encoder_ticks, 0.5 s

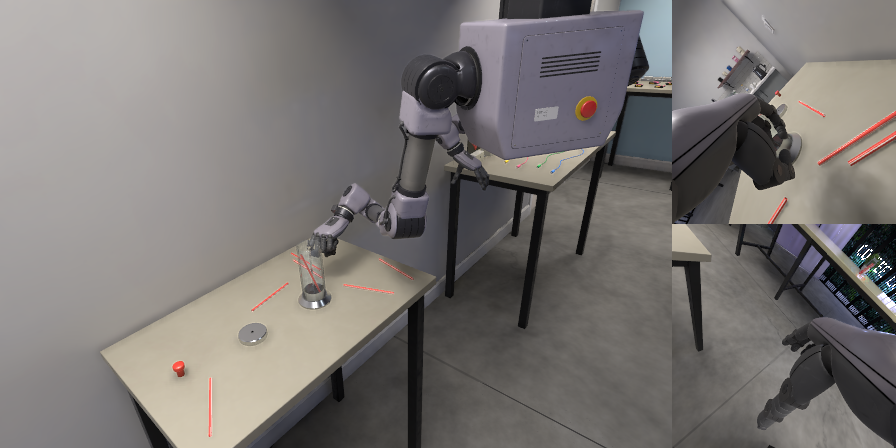R joints 55 -7 25 148 101 -49, 587 -185 134, 6 1 -100, -56 -82 -4, 96, tips 15 -12 123, 26 105 124, 5 106 125, -16 106 122, -40 102 103. L joints 5 6 73 -41 -110 111, 314 451 78, -28 21 -94, 45 -83 -32, 6, tips 15 -32 108, 22 -62 109, 5 -44 74, -11 -40 66, -27 -38 59. Torso joints 645. Base. Camera -819 598 763, 88 -15 -45, -21 -98 -8
2668,1970,2336,3738,3200,1493,96,15,-12,123,26,105,124,5,106,125,-16,106,122,-40,102,103,2103,2116,2877,1582,797,3316,6,15,-32,108,22,-62,109,5,-44,74,-11,-40,66,-27,-38,59,645,0,0,2048

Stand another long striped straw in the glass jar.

2669,1970,2335,3738,3199,1493,96,15,-12,123,26,105,124,5,106,125,-16,106,122,-40,102,103,2105,2170,2884,1816,807,3528,6,15,-31,108,22,-62,109,5,-44,74,-12,-40,65,-27,-38,59,645,0,0,2048
